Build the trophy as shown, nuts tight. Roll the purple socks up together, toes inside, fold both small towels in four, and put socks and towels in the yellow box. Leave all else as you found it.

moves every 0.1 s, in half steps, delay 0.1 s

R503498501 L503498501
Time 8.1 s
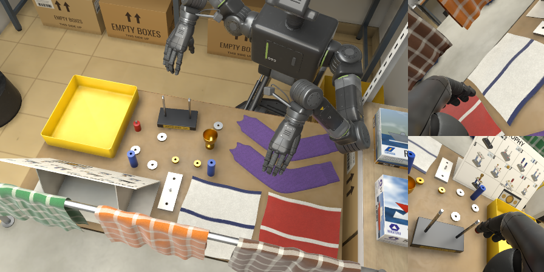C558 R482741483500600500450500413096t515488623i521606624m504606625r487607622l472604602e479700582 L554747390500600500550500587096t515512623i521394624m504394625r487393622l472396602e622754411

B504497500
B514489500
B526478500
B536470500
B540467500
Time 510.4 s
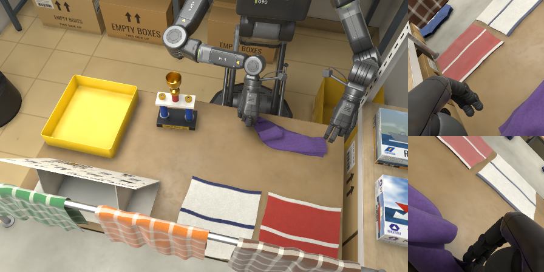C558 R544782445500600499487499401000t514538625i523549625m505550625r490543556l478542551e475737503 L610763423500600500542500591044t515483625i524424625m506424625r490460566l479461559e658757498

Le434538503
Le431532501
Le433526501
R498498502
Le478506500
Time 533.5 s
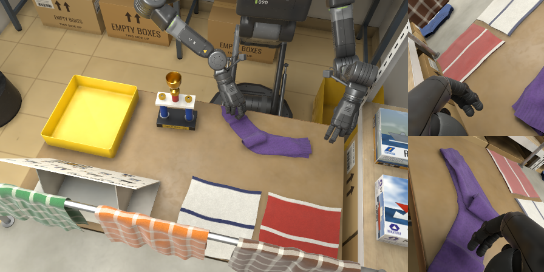C558 R530785461503600495554494416030t515524624i524570625m506570625r490540566l479540559e453700514 L610763423500600500541500591044t515483625i524424625m506424625r490460566l479461559e640766499

R474498541491496493500
R476496538491496495500
R479496536491498495500
R484498529493498495500
R489498520
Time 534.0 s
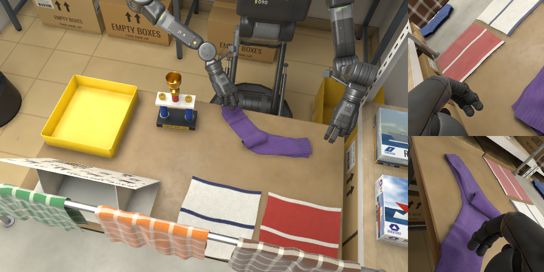C558 R524784470509599487556484418031t515524624i524570625m506570625r490540566l479540559e443705527 L610763423500600500541500591044t515483625i524424625m506424625r490460566l479461559e640766499

R494498511
hold
hold
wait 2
R502502500502500502500t500502500i500497500m500498500
R504508497507500505500t500503500i500498500m500499500
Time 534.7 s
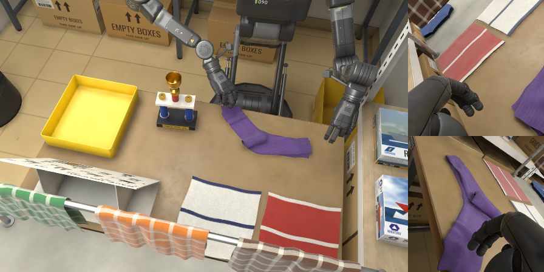C558 R523784471510599486556483419030t515524624i524570625m506570625r490540566l479540559e441707530 L610763423500600500541500591044t515483625i524424625m506424625r490460566l479461559e640766499

R503512493512500510500t501513497i499493498m500494498r500500498l500500499
R505516491514500512500t500501500i500499500m500499500r499500500l500499500
R503518493514500510500t501508498i499495499m500496499r500500499l500500499e519488469
R503518495509500507500t499495502i500502501m500501501r500500501l500500501e513504480
R502516500t500503500i500499500m500498500r500501500l501500500
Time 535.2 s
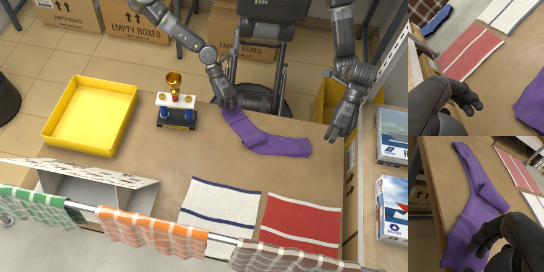C558 R523788470502600496557496418017t516533623i523564625m506565624r490540565l478539559e446703523 L610763422500600500541500591044t515483625i524424625m506424625r490460566l479461559e640766499

R500514502t499494502i501503501m500502501r500500501l500500501
R500510502500500500500m500501501
R500504502
hold
hold
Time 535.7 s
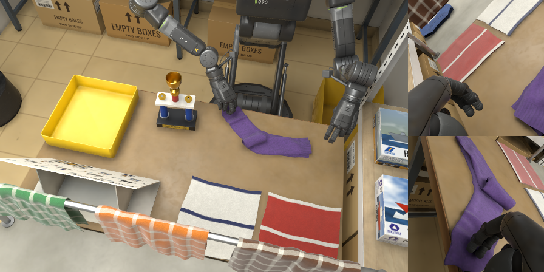C558 R523791470502600497557497418024t515527625i524566626m506567625r490540566l478539560e446706522 L610763423500600500541500591044t515483625i524424625m506424625r490460566l479461559e640765499

R502500500t500505500i500497500m500497500
R504500497t500507500i500494500m500495500
R505500495t500507500m500495500
R503500495t500507500i500494500m500495500
R504500497498500498500t500506500i500494500m500495500
R504500497t500507499i500494500m500495500
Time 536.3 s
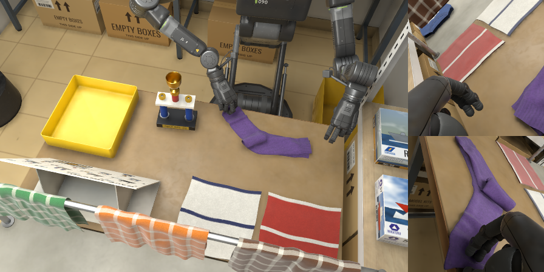C558 R524791469502600497557497418010t515535625i524559626m506560625r490540566l478539560e447706521 L610763423500600500541500591044t515483625i524424625m506424625r490460566l479461559e640765499

R504500497495500497500t500507500i500494500m500495500
R504500497t500507500i500494500m500495500
Rt500507499i500494499m500494499
Rt501508498i499493498m500494499
Rt501505498m500493499
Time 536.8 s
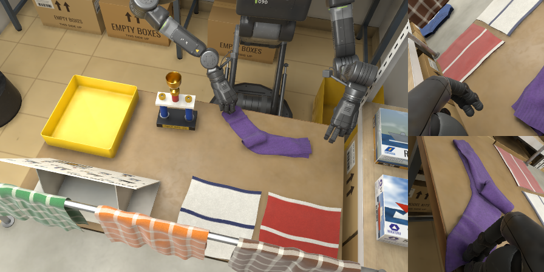C558 R525791468503600495557494418000t514539626i525550626m507554627r490540566l478539560e447707521 L610763423500600500541500591044t515483625i524424625m506424625r490460566l479461559e640765499

Rt501511496m499495497
Rt503524491i496490496m499490494r500500498l501500498
Rt504536484i495485493m498485491r500500497
Rt505538482i495484493m498483491r500500497l501500497
Ri496483492r500500497
Rm498483490r500500497l501500498
Rr500500497l501500498
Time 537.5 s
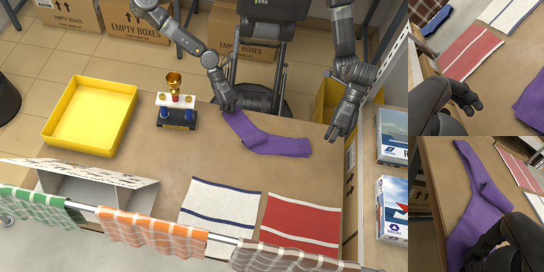C558 R525791468503600495557494418000t514541625i523549625m507554626r490540562l479539556e447707521 L610763423500600500541500591044t515483625i524424625m506424625r490460566l479461559e640765499

Rr500500497l500500498
Rl500500498
R500498500i497491495r500501497l500500498
R500494500505502503500t506533483l500501498
R502488498509502507500
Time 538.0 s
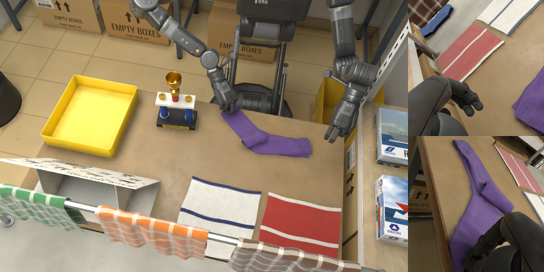C558 R525791468503600495557494418000t513544625i522543623m505555626r490540558l479540553e447707521 L610763423500600500541500591044t515483625i524424625m506424625r490460566l479461559e640765499

R504480497511500508500r499501499l500501499
R506476497514500510500l500501499e521464476
R504476497514500510500r500501499e517468481
R504480499511500508500r500502499l500501499e518476483
R502486500507500505500
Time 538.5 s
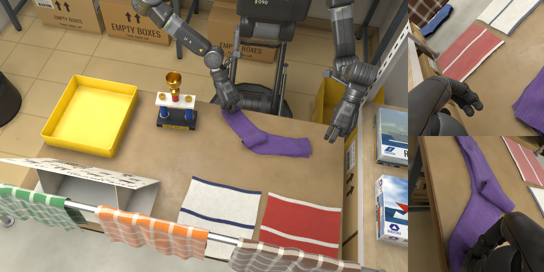C558 R525787467496600506556507418000t513544625i522544623m505555626r490542556l478541551e451700516 L610763423500600500541500591044t515483625i524424625m506424625r490460566l479461559e640766499

R502490500505500503500
R500496502
hold
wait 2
R502494498503500504500
R505488493509500507500e514494486
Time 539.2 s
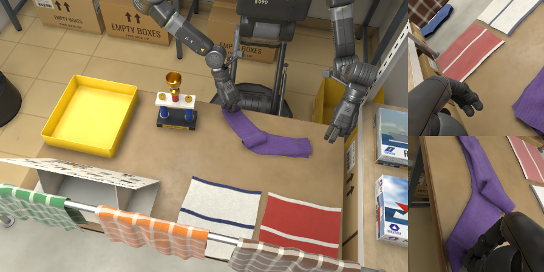C558 R525786467494599509556511418000t513544625i522544623m505555626r490543556l478542551e453697515 L610763423500600500541500591044t515483625i524424625m506424625r490460566l479461559e640765499

R510482488514500510500e521492478
R514480486518500513500
R514482484521500515500
R515482481523500515500
R515488481523500515500
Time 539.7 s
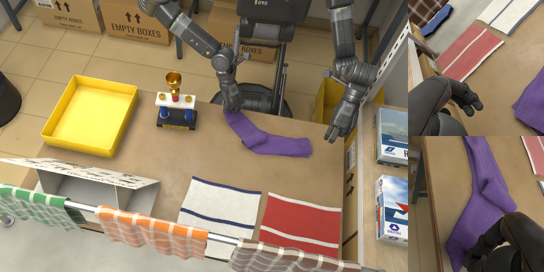C558 R527782464485597521555526420000t513544625i522544623m505555626r490543556l478542551e459694509 L610763422500600500541500591044t515483625i524424625m506424625r490460566l479461559e640766498

R517490479521500515500
R519496477521500515500
R518500475518500513500
R518504475518500513500
R518506475516500512500
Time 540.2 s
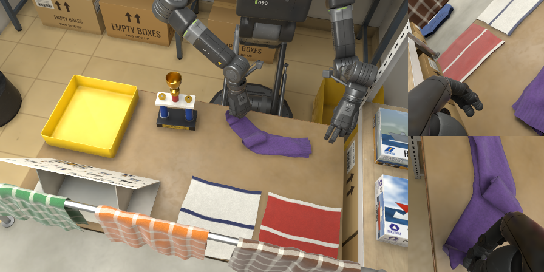C558 R531781459474588538550547427000t513544625i522544623m505555626r490543556l478542551e472693499 L610763423500600500541500591044t515483625i524424625m506424625r490460566l479461559e640766498

R519510477514500510500
R515512479509500507500
R514516484507500505500
R512516484505500505500
R510518488
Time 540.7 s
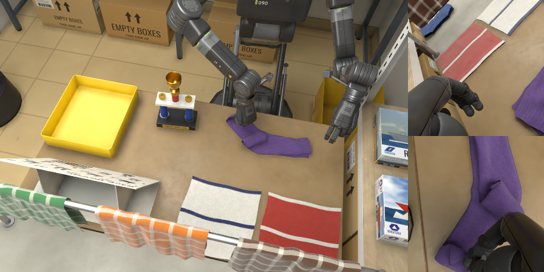C558 R535783453467581548546558433000t513544625i522544623m505555626r490543556l478542551e484698493 L611763422500600500541500591044t515483625i524424625m506424625r490460566l479461559e640766498

R507514491
R505512493e514508496
R501508496500500500500e514504496
hold
R500502502
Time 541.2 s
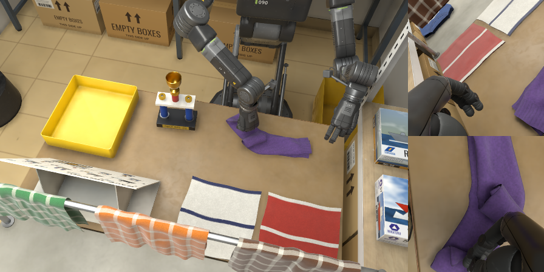C558 R536787451466580549545560434000t513544625i522544623m505555626r490543556l478542551e489701491 L611763423500600500541500591044t515483625i524424625m506424625r490460566l479461559e640766499

hold
hold
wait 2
R500500500
R502502498e498518500
R503504495e500520500
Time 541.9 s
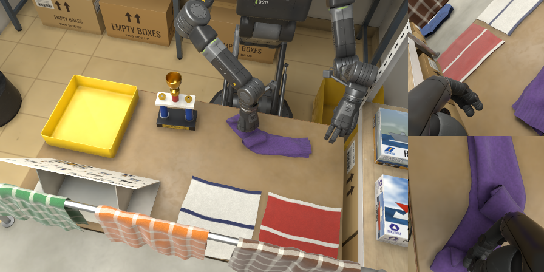C558 R537788450466580549545560434000t513544625i522544623m505555626r490543556l478542551e489701491 L611763423500600500541500591044t515483625i524424625m506424625r490460566l479461559e640766499

R501504496e502522498
R502502498
R502502500
hold
hold
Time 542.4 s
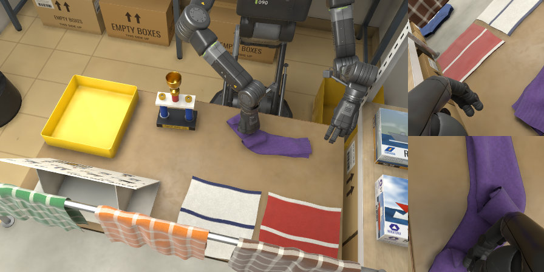C558 R538789449466580549545560434000t513544625i522544623m505555626r490543556l478542551e490705490 L611763423500600500541500591044t515483625i524424625m506424625r490460566l479461559e640766499

hold
hold
R500496500i497491495
R502492498t505521490i499498499m501489494r500499502l500499501
R502490498t503499498i503514503m501502497r500499504l501499503
R501488496t502487500i503520502m501510499r500497507l501498507
